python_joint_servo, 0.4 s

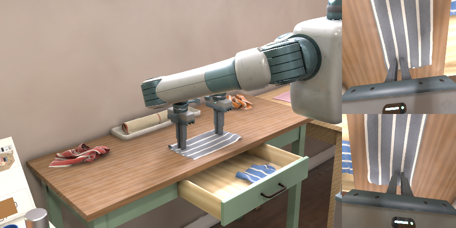R joints 79 21 -106 81 82 -68 -26, 647 -100 875, 0 0 -100, 100 -1 0, 12. L joints 71 25 -93 82 74 -76 -32, 650 130 875, 0 0 -100, -100 1 0, 12. Torso joints 839. Base. Camera -589 1182 1622, 73 -59 -34, -64 -77 -4
right.servo_j([1.374, 0.366, -1.858, 1.416, 1.427, -1.189, -0.452])
right.gripper.move(0.012)
left.servo_j([1.245, 0.441, -1.631, 1.429, 1.295, -1.334, -0.551])
left.gripper.move(0.012)
torso.move(0.839)
base.move(0.000, 0.000, 0.000)

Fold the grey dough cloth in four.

right.servo_j([1.368, 0.348, -1.848, 1.354, 1.442, -1.191, -0.498])
left.servo_j([1.245, 0.417, -1.624, 1.362, 1.306, -1.330, -0.596])
